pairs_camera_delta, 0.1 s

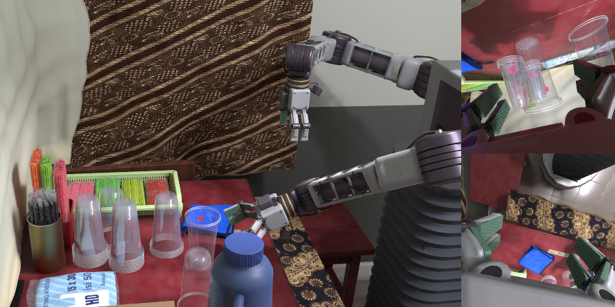R 187 -63 1696, -4 90 43, 17 43 -89, 112. L 0 202 1470, -91 41 3, 17 44 -88, 112. Camera 930, 4 -90 -43

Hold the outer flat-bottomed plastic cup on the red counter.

R: position x=+0 y=+0 z=+0 rotation rx=+0.0 ry=+0.0 rz=+0.1 | L: position x=-12 y=+5 z=+4
